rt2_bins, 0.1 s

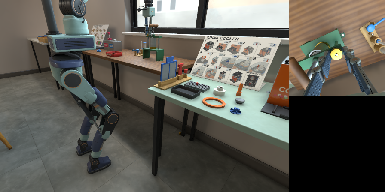R 615 66 996, 1 1 -100, 1 100 1, 34. Base. Camera -201 -1029 1036, 53 74 -42, 82 -58 0

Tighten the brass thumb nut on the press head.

0 128 128 128 128 128 128 180 128 128 128
